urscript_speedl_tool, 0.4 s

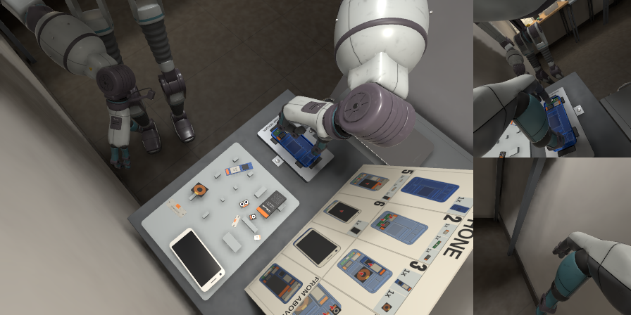R -322 908 402, 1 100 0, -22 0 -98, 119, tips 21 -14 152, 30 130 154, 6 130 154. L 182 592 297, 8 99 -7, 73 -11 -68, 53, tips 21 -8 153, 21 -108 154, 9 -54 93. Base. Camera 1482, 5 93 38, 100 -5 0

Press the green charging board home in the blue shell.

speedl(in_tool([0.000, 0.000, 0.000, 0.00, 0.00, 0.00]), a=5) # right
rq_move(0) # right
set_thumb([0.000, 0.000, 0.000]) # right
set_index([0.000, 0.000, 0.000]) # right
set_middle([0.000, 0.000, 0.000]) # right
speedl(in_tool([0.001, 0.000, 0.026, -0.02, 0.00, 0.00]), a=5) # left
rq_move(141) # left
set_thumb([0.000, 0.000, 0.000]) # left
set_index([0.000, 0.000, 0.000]) # left
set_middle([0.000, 0.000, 0.000]) # left
set_base([0.000, 0.000, 0.000])
